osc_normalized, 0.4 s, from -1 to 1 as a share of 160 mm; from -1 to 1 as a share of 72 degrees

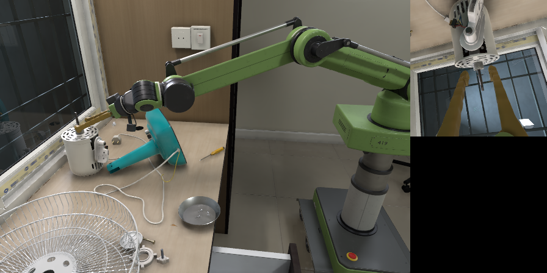R 422 -1172 191, -4 -89 -45, 100 -4 0, 50. Camera 1252 -644 606, -88 -12 -46, -13 99 0

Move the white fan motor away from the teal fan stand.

[-0.006, -0.075, -0.074, 0.000, 0.000, 0.000, -0.04]
